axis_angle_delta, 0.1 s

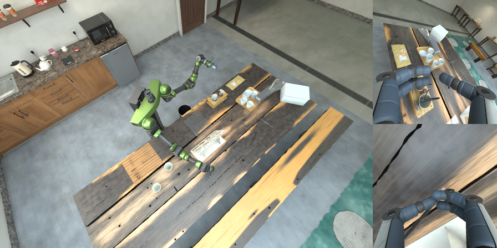R 772 -411 68, 1 0 -100, -93 -36 0, 0, tips 0 -7 129, 12 3 130, -12 9 132. L 584 654 531, 84 20 -51, 42 -83 37, 14, tips 0 16 129, 12 -15 131, -12 -15 131. Base. Camera 731 -763 1850, -19 42 -89, 95 30 -6

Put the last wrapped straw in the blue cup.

right position: 1.0 -0.4 5.9; rotation: -0.51 -0.83 0.21 7.4; thumb: 0.0 0.2 -0.1; index: 0.0 0.0 0.0; middle: 0.0 -0.5 -0.3
left position: 0.0 0.0 0.0; rotation: -0.93 0.27 0.23 0.1; gripper: 1.5; thumb: 0.0 0.1 0.0; index: 0.0 0.0 0.0; middle: 0.0 0.0 0.0
base: 0.0 0.0 0.0
